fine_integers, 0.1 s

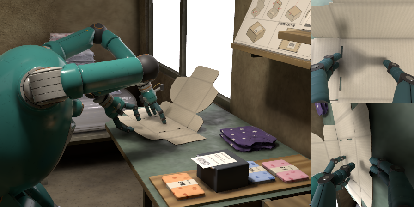R 397 119 39, 71 16 -69, -67 -16 -72, 34, tips 0 -26 145, 12 25 147, -12 26 147. L 527 232 21, 38 11 -92, 22 -98 -3, 103, tips 0 59 145, 12 -58 147, -12 -64 145. Base. Camera 117 -1434 571, 22 94 -27, 97 -23 0
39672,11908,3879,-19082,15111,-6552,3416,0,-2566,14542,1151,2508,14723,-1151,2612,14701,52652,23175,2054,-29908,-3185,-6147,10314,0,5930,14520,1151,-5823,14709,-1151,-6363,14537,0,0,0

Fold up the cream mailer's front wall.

40386,12204,4891,-18688,14983,-6788,1696,0,-2611,14620,1152,1408,14466,-1152,1299,14426,52123,23276,708,-29866,-3040,-5758,10085,0,5897,14594,1151,-5892,14706,-1151,-5823,14678,0,0,0
